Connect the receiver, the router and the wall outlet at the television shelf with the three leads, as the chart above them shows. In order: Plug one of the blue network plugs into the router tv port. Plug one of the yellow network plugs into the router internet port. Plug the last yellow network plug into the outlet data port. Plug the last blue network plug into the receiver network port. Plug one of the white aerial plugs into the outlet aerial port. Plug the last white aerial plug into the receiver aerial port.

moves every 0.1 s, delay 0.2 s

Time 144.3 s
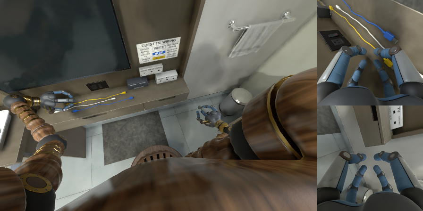C563 R587712349463552577569459560038t500471679i529500679m500529679r472500679e526667238 L331702361550575544506547412038t500529679i529500679m500471679r471501679e379646268

R504500529505486490500 L535488501500502500500
R504500529505486490500 L544487500500502500500
R503499528504485490500 L549487500500502499500
R503499528504485490500 L552490501500504499500e525517490
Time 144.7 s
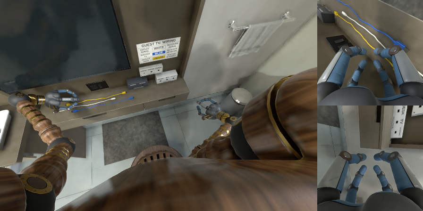C563 R588712362455553572546445569038t500471679i529500679m500529679r472500679e540672245 L345698362550575543505547412038t500529679i529500679m500471679r471501679e389654264

R504499529505486490500 L553493501500505499500
R504499529505486490500 L553495502500506499500
R503499529504486490500 L553497502501506499500
R503499529504486489500 L553499501501506499500
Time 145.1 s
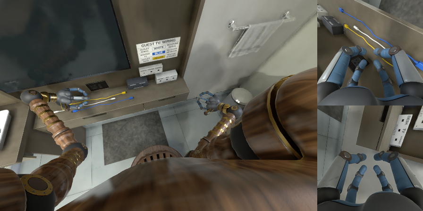C563 R588712377446556563517434573038t500471679i529500679m500529679r472500679e553674256 L370694362553575539498547412038t500529679i529500679m500471679r471501679e400661260

R503499529505486489500 L553500501500507499500
R503499529505486490500 L552500501500507500500
R502500530504486490500 L552500501500507500500
R503502531505486490500 L553501501500508499500
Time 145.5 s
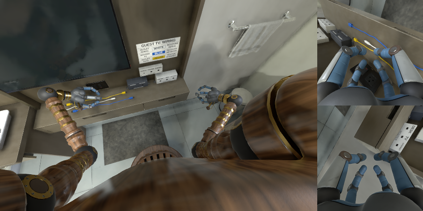C563 R589712388443560556493428569038t500471679i529500679m500529679r472500679e564673267 L391694363556575534491547412038t500529679i529500679m500471679r471501679e411666257

R503503532505485490500 L552502501500508499500
R503505534504486489500 L551505501500509499500
R503505534504486489500 L550507501500510500500
R501505530505487490500e523488529 L545507501500509500500
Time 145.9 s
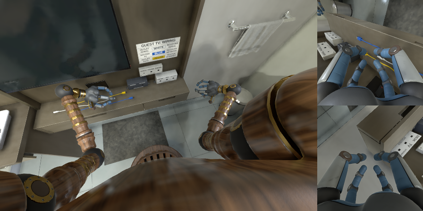C563 R590715404440566546464427558038t500471679i529500679m500529679r471500679e575670282 L417696363561575525478547414038t500529679i529500679m500471679r471501679e418668255

R502504525504490492500 L539507501500508499500
R502502517503493494500 L527505500500506499500
R500500510502496496500 L516502499
R499499504 L506500499501501500500
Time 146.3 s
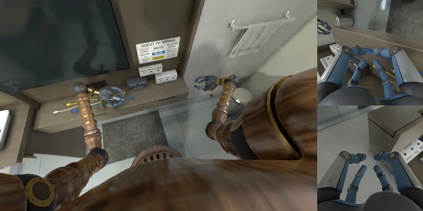C563 R591717414441570540449429548038t500471679i529500679m500529679r471500679e583665293 L431699364563576519469546417038t500529679i529500679m500471679r471501679e422669255

hold
hold
hold
hold
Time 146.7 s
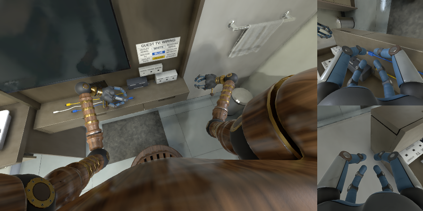C563 R591717415442571540447429547038t500471679i529500679m500529679r471500679e584665294 L433699364563575519469547417038t500529679i529500679m500471679r471501679e423669254

hold
R499498499 L498500499
R498498499 L497500499
hold
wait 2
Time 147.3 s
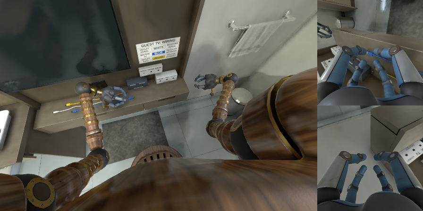C563 R590717415442571540447429547038t500471679i529500679m500529679r471500679e583665294 L433699364563575519469547417038t500529679i529500679m500471679r471501679e423669254

L503501502
L507504507
L512509513
L516512518
L516513518
